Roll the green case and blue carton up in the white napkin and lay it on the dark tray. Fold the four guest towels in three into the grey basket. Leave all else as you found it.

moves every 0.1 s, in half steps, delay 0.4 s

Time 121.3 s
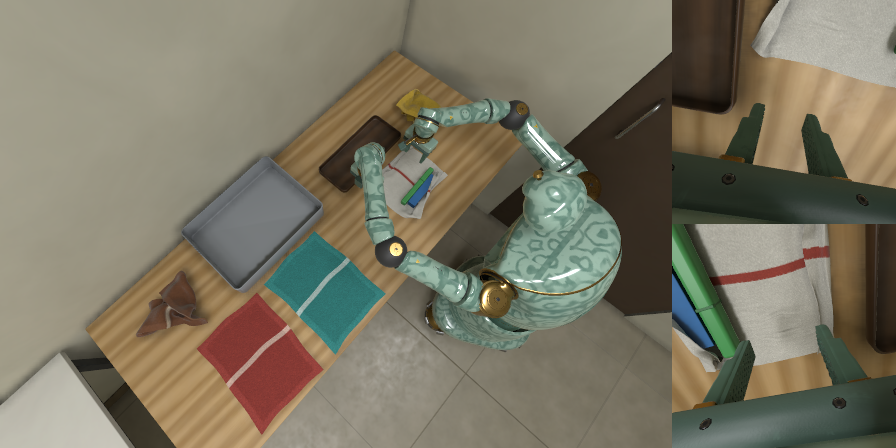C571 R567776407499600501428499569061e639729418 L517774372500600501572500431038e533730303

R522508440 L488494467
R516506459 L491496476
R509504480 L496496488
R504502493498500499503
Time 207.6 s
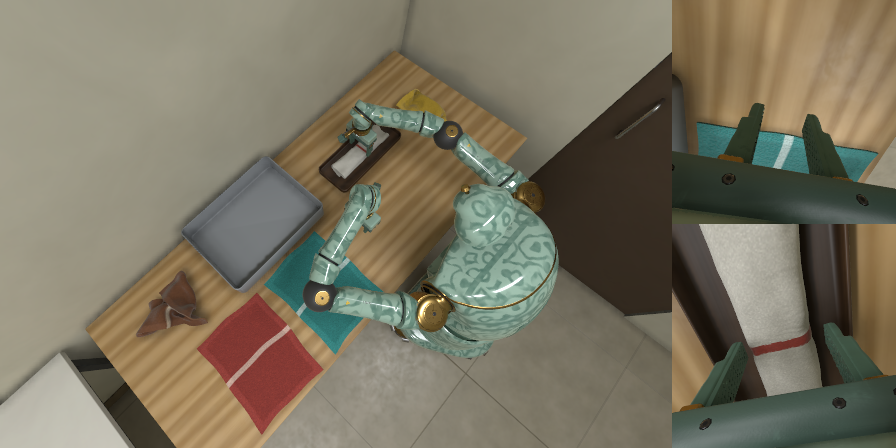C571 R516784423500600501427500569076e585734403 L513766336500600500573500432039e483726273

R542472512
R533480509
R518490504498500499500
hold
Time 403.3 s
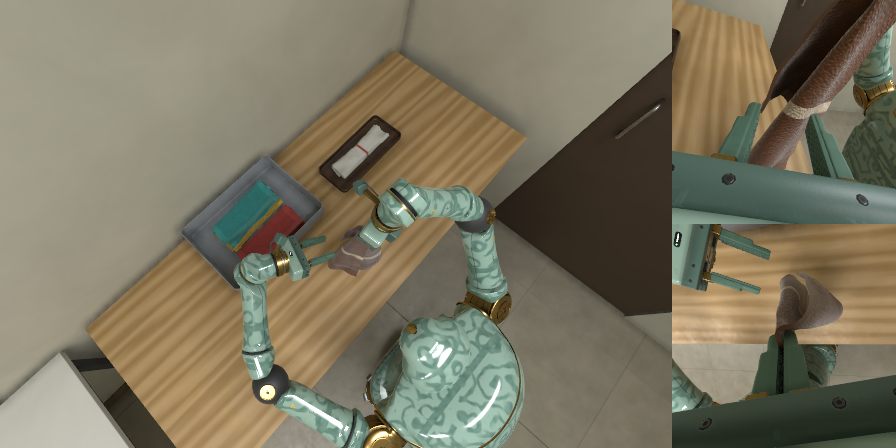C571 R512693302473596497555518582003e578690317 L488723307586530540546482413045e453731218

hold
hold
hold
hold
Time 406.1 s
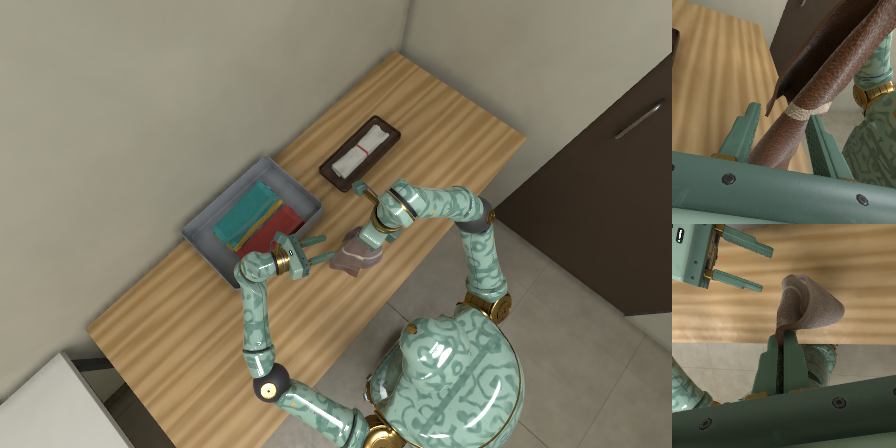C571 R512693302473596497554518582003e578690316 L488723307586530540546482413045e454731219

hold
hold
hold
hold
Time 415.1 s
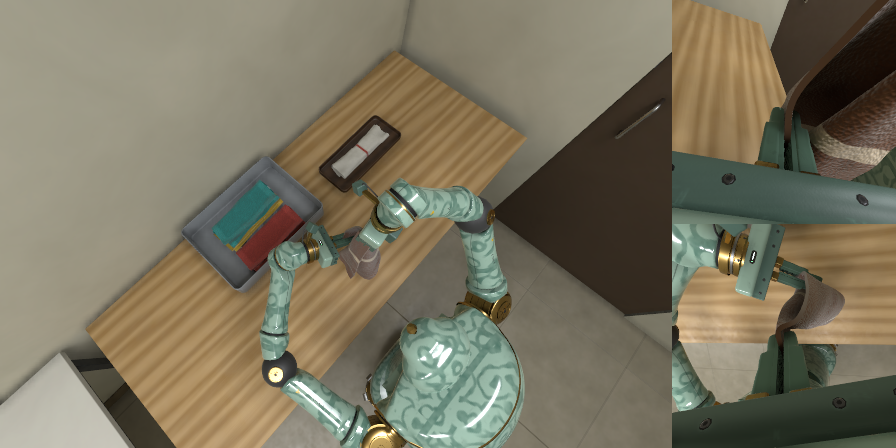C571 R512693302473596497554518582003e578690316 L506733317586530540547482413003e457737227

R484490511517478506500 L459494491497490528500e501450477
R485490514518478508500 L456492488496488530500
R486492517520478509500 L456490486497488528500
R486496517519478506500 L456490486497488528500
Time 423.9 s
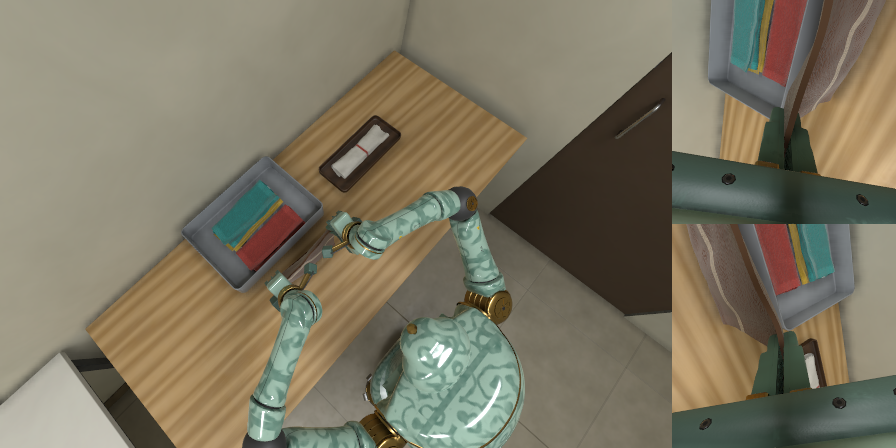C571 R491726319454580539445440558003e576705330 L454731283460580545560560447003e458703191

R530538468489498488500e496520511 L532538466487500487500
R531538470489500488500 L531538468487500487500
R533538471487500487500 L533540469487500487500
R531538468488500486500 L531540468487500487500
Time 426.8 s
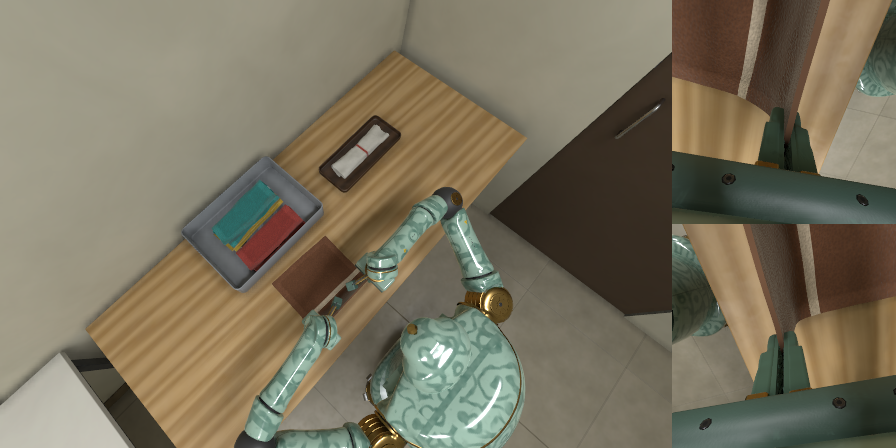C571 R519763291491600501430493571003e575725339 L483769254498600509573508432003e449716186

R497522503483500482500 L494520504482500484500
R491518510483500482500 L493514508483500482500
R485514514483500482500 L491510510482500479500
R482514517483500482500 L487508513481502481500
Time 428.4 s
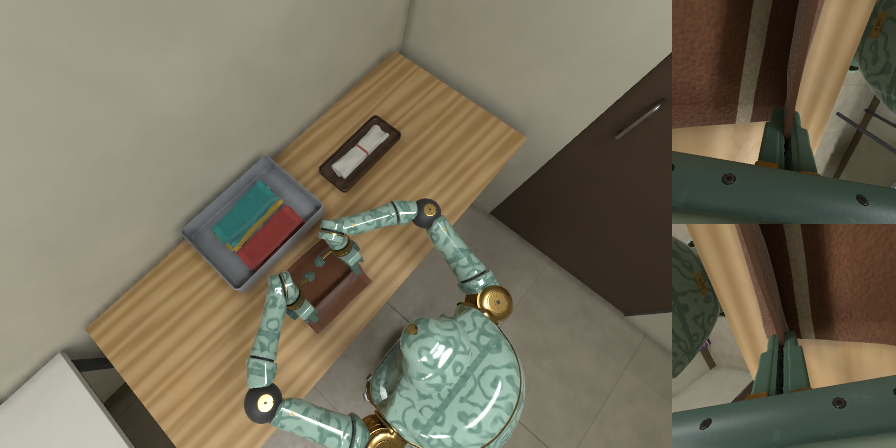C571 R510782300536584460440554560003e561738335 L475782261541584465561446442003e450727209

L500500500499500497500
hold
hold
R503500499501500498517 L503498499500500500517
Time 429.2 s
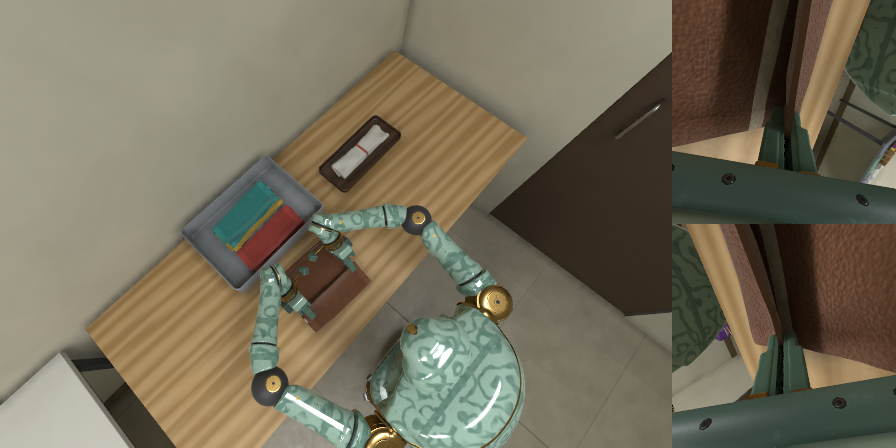C571 R507786303544576452446565553003e555740331 L473785263549576457554434447003e453729217

hold
R496498505502500501500 L494498504499500502500
R491498510506500502500 L486498512501500504500
R484498516508502502500 L479498520504498508500
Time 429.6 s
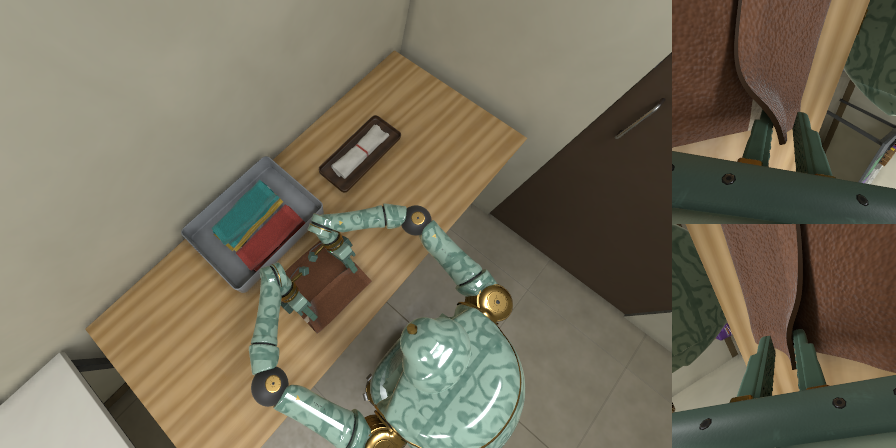C571 R507786302544575452446566553020e555740331 L473785263549575457554434447020e453729217

R479498520509502505500 L475500525505498510500
R478498522510500508500 L472500529507500511500
R478498522511500510500 L472498529509500511500
R478498522513500513500 L472498529513500513500
R478496522514500515504 L472498529514500515503
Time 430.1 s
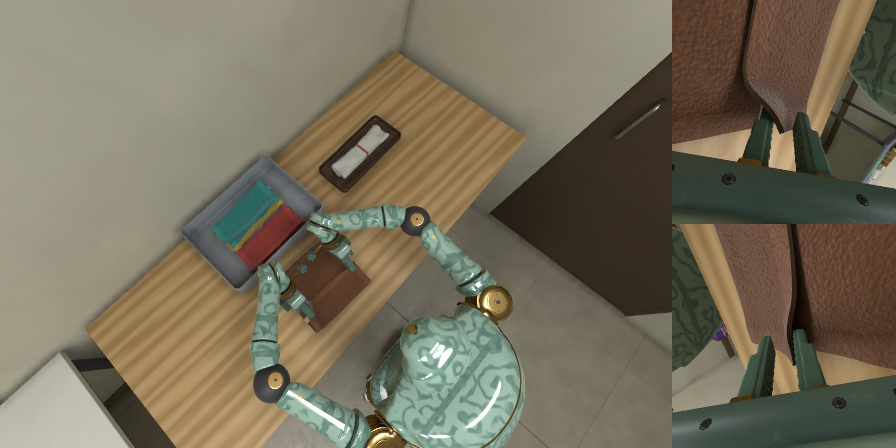C571 R505786304544577454446564555020e554739330 L471785266548577458556436447020e454729219

R475494524516500516500 L469496530516500516500
R475488525515500518507 L467490531518500516507
R472476529518500521500 L465480535519500519500
R469468532520500521504 L465470537520500521505
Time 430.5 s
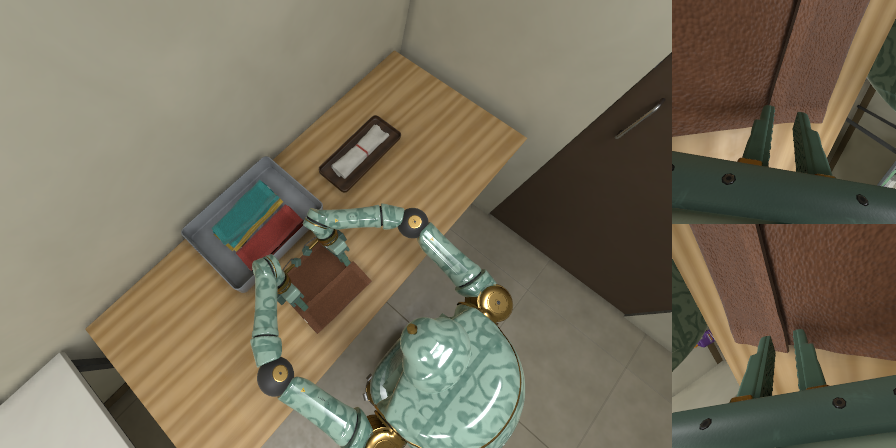C571 R500786309538583460442555560020e552737328 L464785272541583463561444444020e457728223

R465472535522502522500 L462472540522500524500
R462482538522500524503 L457482541524500525500
R459494541522500524500e501502503 L456494544524500523500
R458502543522500522500e497508501 L456502544522500522500
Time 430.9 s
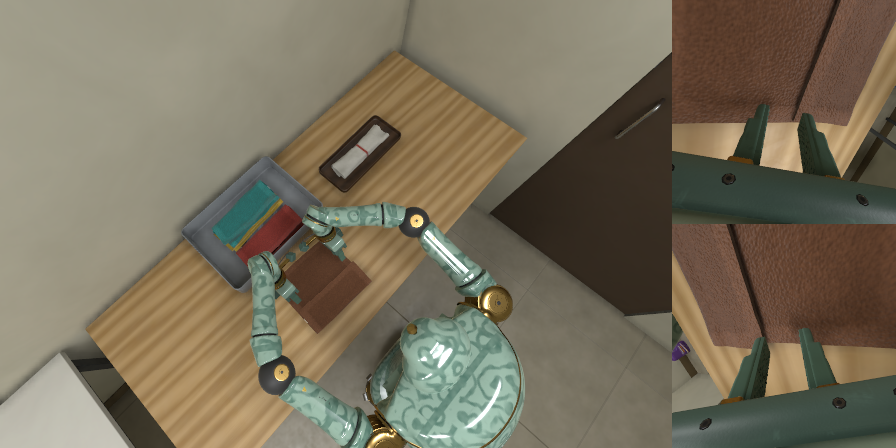C571 R495783315527592470436540566030e552734328 L457783279531591474567459438030e458726224

R465508535518500516500 L465508537517500518500
R477508526511500512500 L475508525511500512503
R487504513506500508500 L487504513506500506500
hold
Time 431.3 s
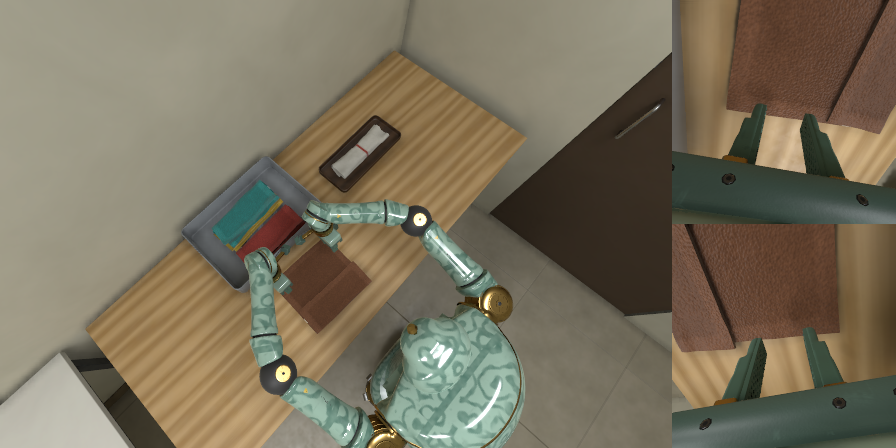C571 R487779323511598485432519571037e553731327 L448779288515598489572482434035e459724224

hold
hold
hold
hold
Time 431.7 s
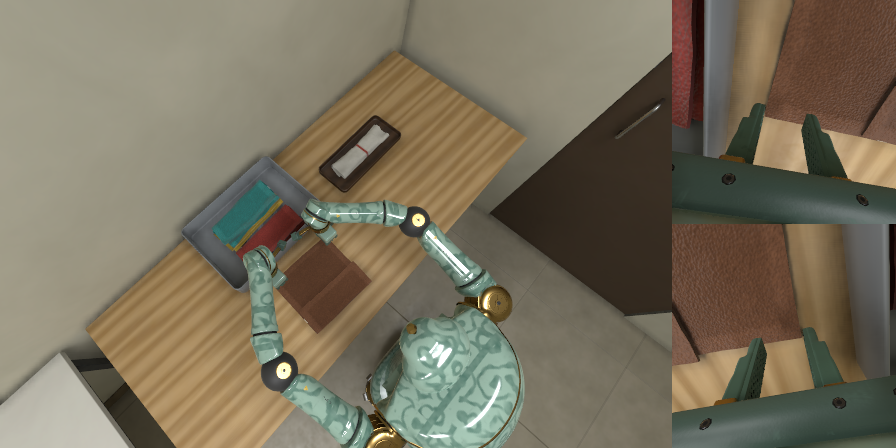C571 R481781329502600494431506572037e552733327 L442781294506600498574494433038e459726226

R500508500 L500510500
R498522499 L498522499
R496532499 L498534499
R496536499501500498500 L498536499500500500500
R496530499 L498534499
R498524499498500499500 L498528499498500499500
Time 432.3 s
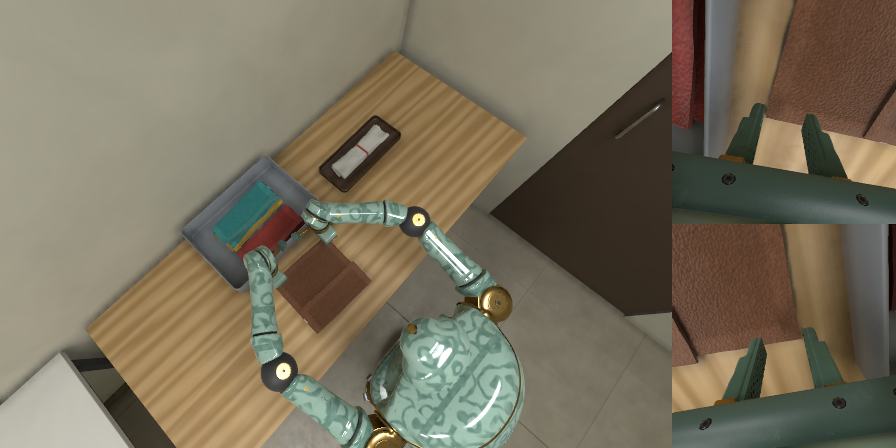C571 R481782329502600494431505572037e552733327 L442782294506600498574495433038e459726225

R500518500498500499500 L501522498
R502514501 L503516499
R501508498 L500508500
L500504500501500498500
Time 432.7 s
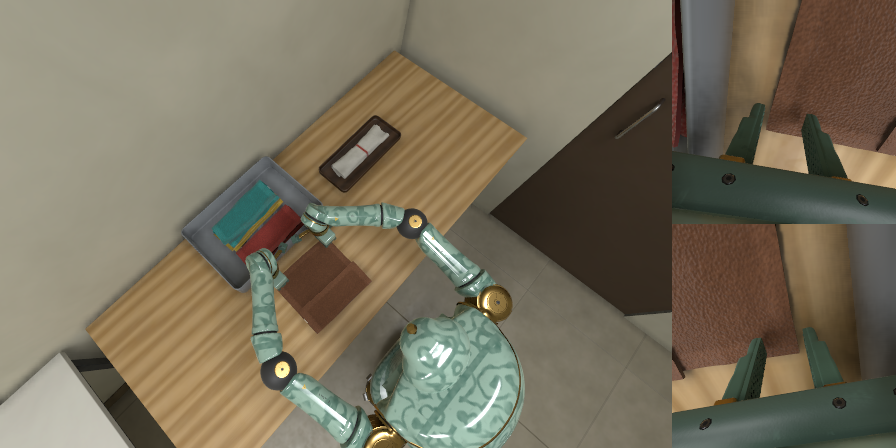C571 R480789329503600494431506572037e551737327 L442789294506600498574494433038e458731226

hold
hold
R503504497500500500495 L503502497500500500495
R504502495500500500490 L503502497500500500489
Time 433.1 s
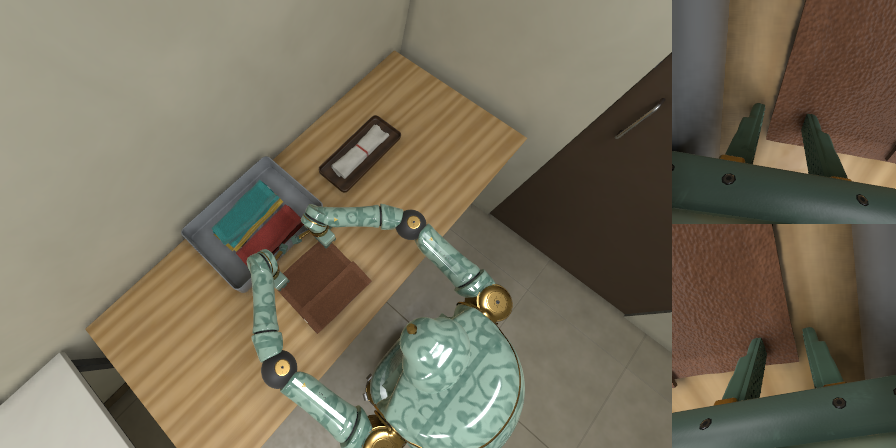C571 R480792329503600494431507572037e551739327 L442793294506600497574493433038e458733226

R506502496 L504502495
R503504497500500500494 L504502495499500502494
R506502496 L506502496
R506504496502500501494 L503504497502500501495
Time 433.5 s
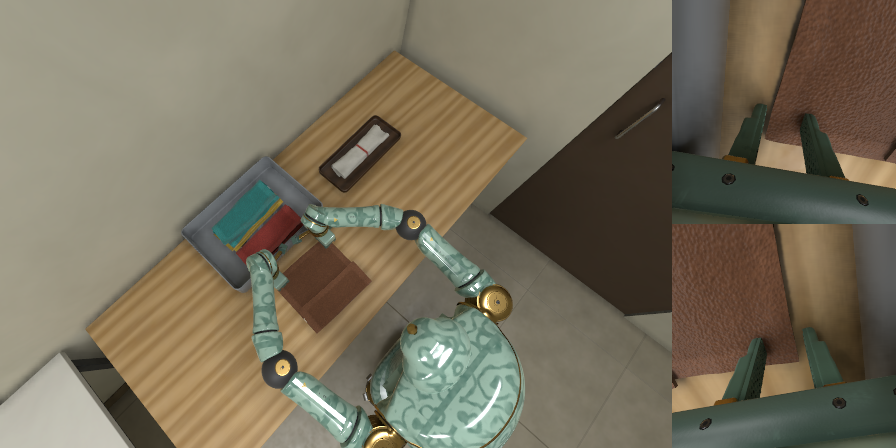C571 R480792329503600494431507572037e551739327 L442793294507600497574493433033e458733226

L506502496
R503504497500500500495 L504504495502500501495
R506504496499500502500 L504502495
R506504496501500503497 L503504497501500503497
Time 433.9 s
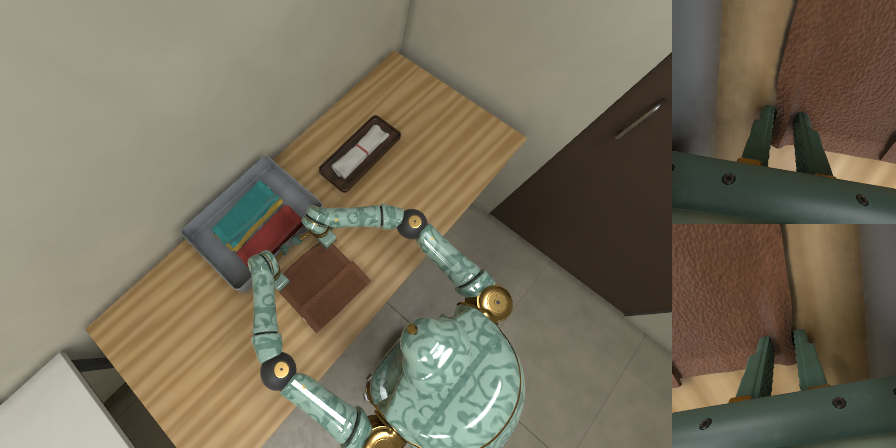C571 R481792328503600493431507572021e551739328 L443793293506600497574493433021e457732225

L504504495
R503504497502500501500 L504504495501500503500
R503504497504500501500 L504504495
R506504496 L504504495501500503500
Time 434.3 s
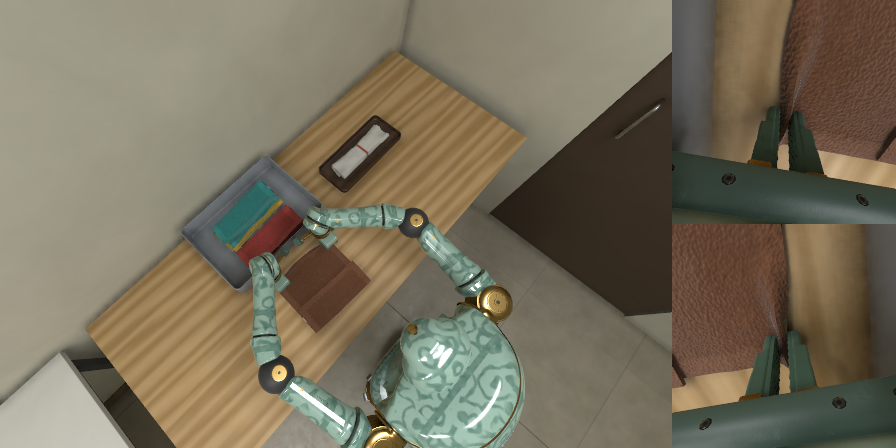C571 R481792328502600494431506572010e553739329 L443793292506600498574494433011e456732223

L503504497
R503504499499500502500
hold
hold
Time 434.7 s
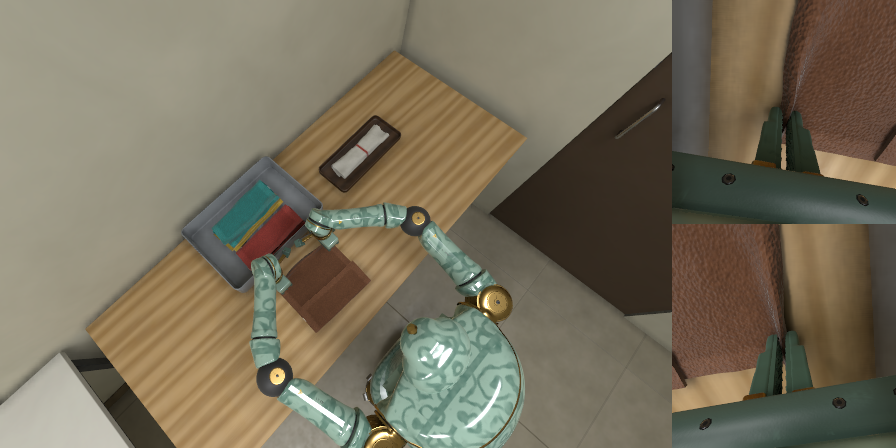C571 R482792327501600496431503572006e554739330 L444793292504600499574496433006e455732222

R503494497 L503494497502500501500
R506484494502500501500 L506482494
R509472490503500503500 L509470490503500503500
R513464487504500506500 L510460489504500506500
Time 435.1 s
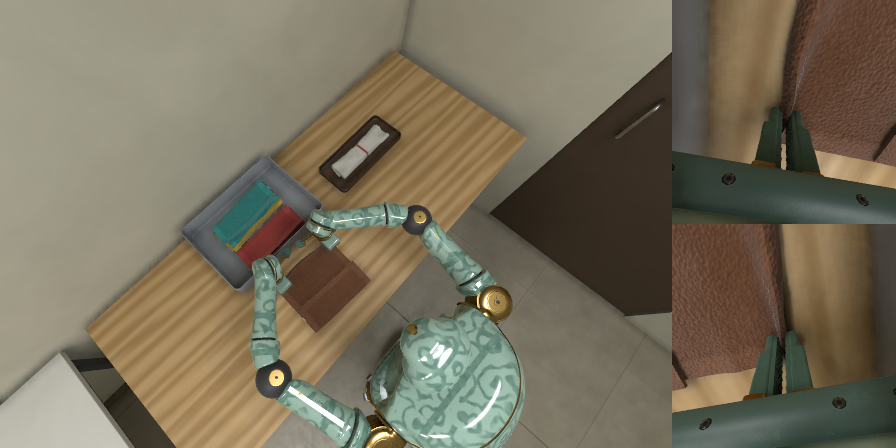C571 R482792327499600496431502572006e555739331 L444793291503600500574497433006e455731221

R515462486506502506500 L513458485506500506500
R516464484508502507500 L516462484506500506500
R516464482508500509500 L516464482508500509500
R519464481508500509500 L519466481510500509500
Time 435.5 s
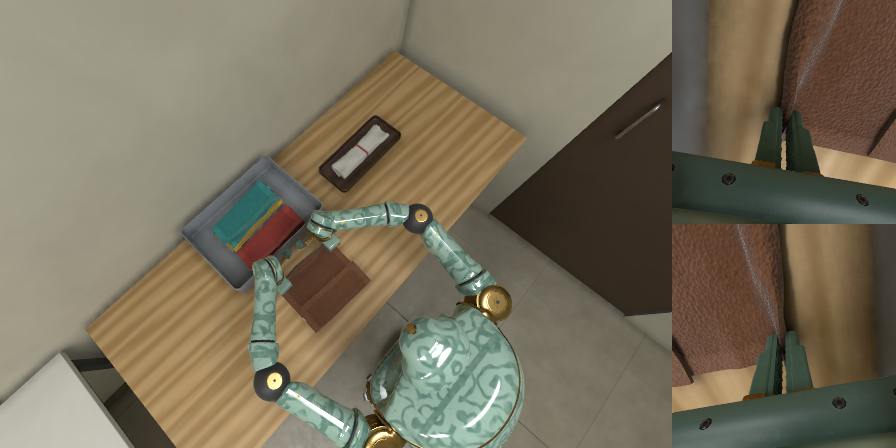C571 R483789326499600498431501572006e556737332 L445790290503600501574499433006e454729219

R521466480510500509500 L522468478510500509500
R523470476510500509500 L523472476510500509500
R525476475510500509500 L523476476509500511500
R525480475511500512500 L523480476511500512500
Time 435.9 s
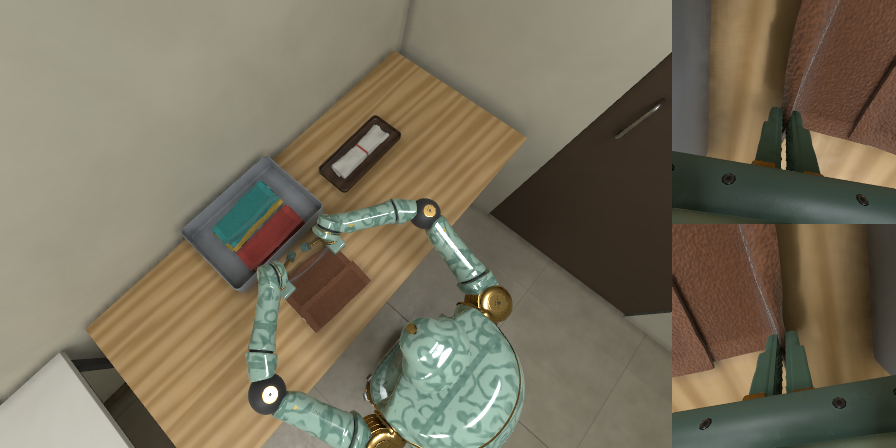C571 R486781323493600503431493572006e561733334 L448782287497600507574507433006e453724212

R526484473511500512500e522498511 L525484475511500510500
R528484471511500512500 L526486471511500510500
R531488470511500512500 L526488471511500512500
R531488470511500512500 L528490471511500512500
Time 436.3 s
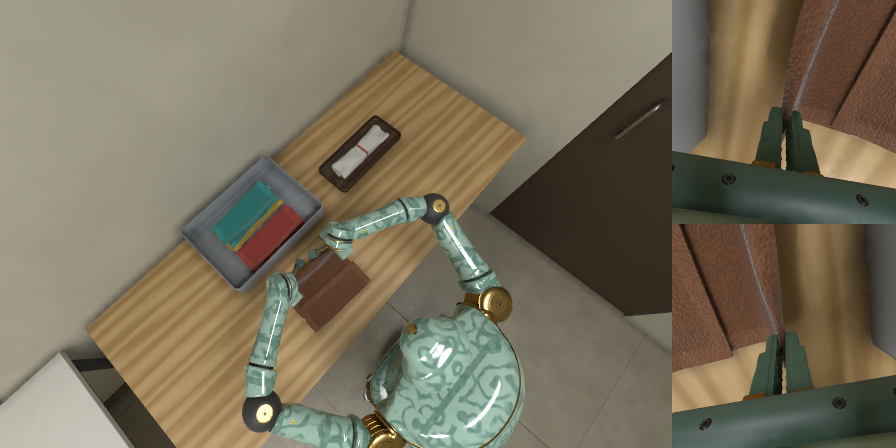C571 R491775318486599510432483572006e566729337 L452776283490599514573517434006e451720204

R529494470511500510500 L528496471511500512500
R526502471511500510500 L528500471511500512500
R528508471511500512500 L526506473513500513500e501494477
R528512471511500512500 L528512473513500513500
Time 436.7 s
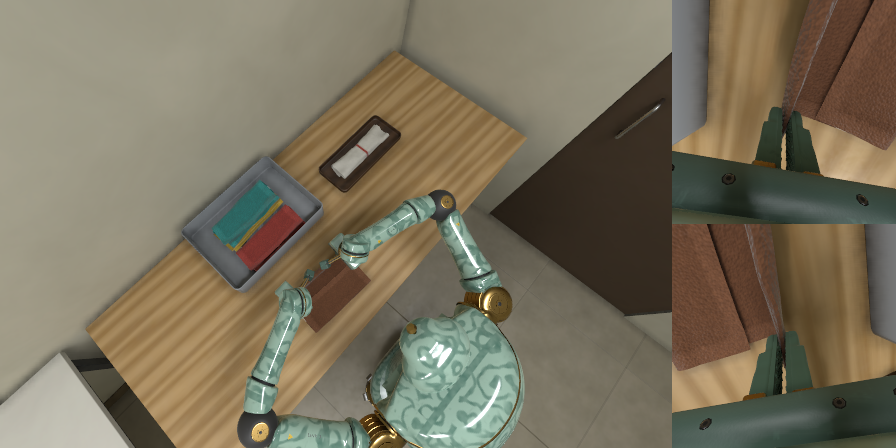C571 R496772312477596518434471570006e571728339 L458773277481596522571529436006e450718196

R528516473511500512500 L526518473511500510500
R525520475511500512500 L523522474511500510500
R523522476511500512500 L520524477511500512500
R522524478511500510500 L521524482511500512500
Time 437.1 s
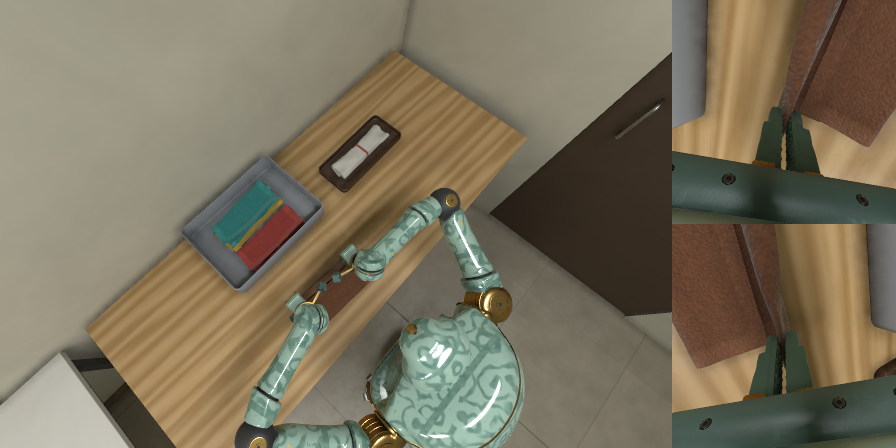C571 R502772306469591526438460567006e574727340 L464773272473591530568541439006e449717190

R520528479511500510500 L518528483511500512500
R518532483510500509500 L516530482509500511500
R513528487508500509500 L513526485508500509500
R509518490506500506500 L509518492506500506500
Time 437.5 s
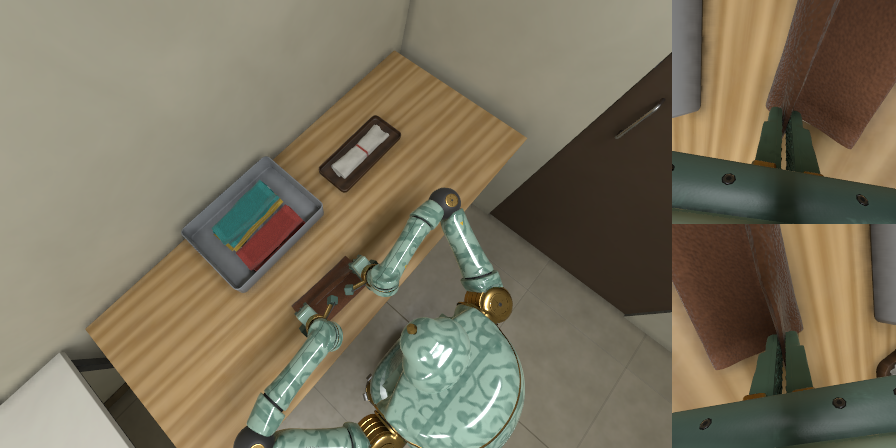C571 R507777301461586534442449563006e573727339 L469777266465586538564551443006e448718187

R506510494 L504510495
R503502499
hold
hold
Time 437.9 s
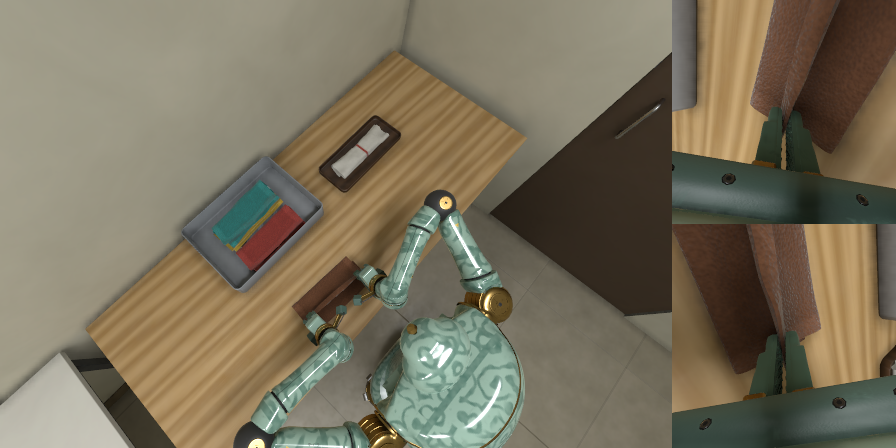C571 R511783298455580540446440559006e570728338 L472783263459580543560560447006e448720188

R501500498500500500518 L500500500500500500518
hold
hold
R502498501
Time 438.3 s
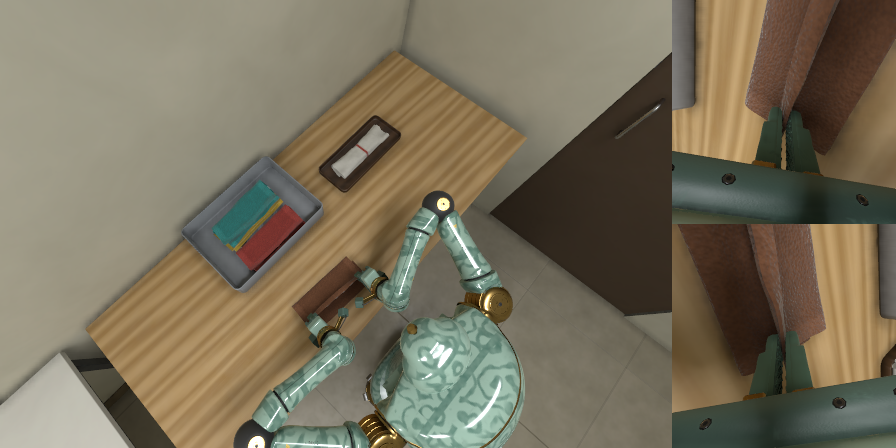C571 R511784297455579541447439558006e569728338 L472785263458579545559561448006e448721189

hold
hold
hold
hold
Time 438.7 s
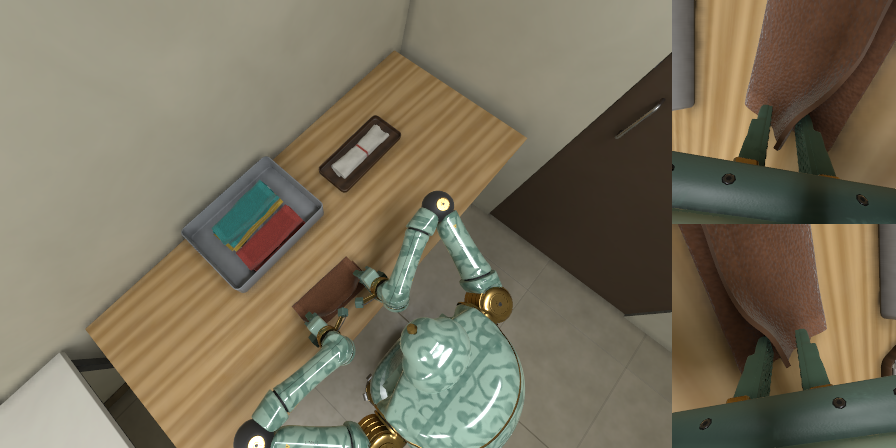C571 R511784297455579541447439558024e569728338 L472785263458579545559561448024e448721189

R506498496497500497504 L506496496497500497503
R509496490492500493510 L511494491492500491509
R513494487487500487500 L515494486487500487500
R515494486484500484506 L516494484484500484507
R513496487483500482500 L513496487483500482500
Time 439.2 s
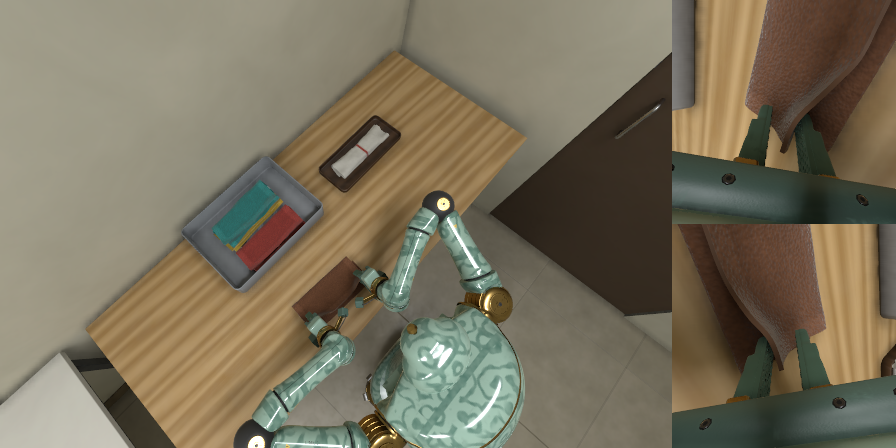C571 R511784297455579541446439558024e569728338 L472785263458579544559561448026e448721189

R509498490483500482507 L509498490483500482506
R509498492483500482500 L509500492483500482500
R506498494483500482506 L509500492483500482507
R506498494483500482500 L506500494483500482500
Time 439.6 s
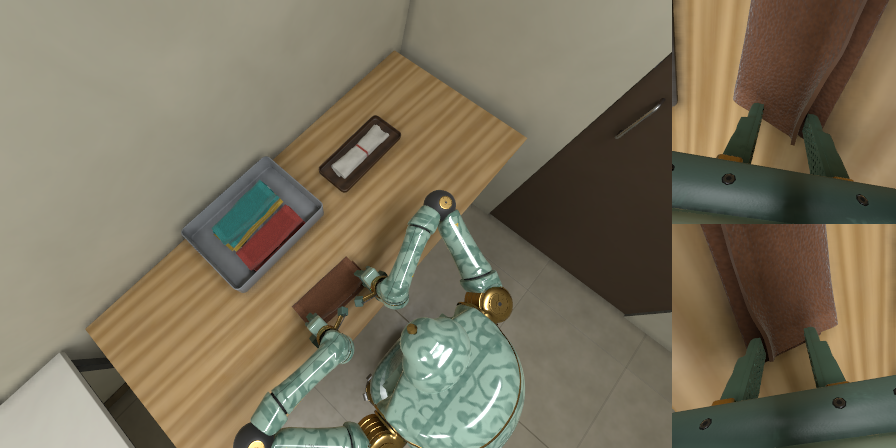C571 R514783295463587533441450564040e571729339 L475784260466587537565550442040e448720187

R506500496484498484503 L504500493482500484503
R506500496487498487500 L504500495485500487500
R503500497490500491500 L505498497490500491500
hold
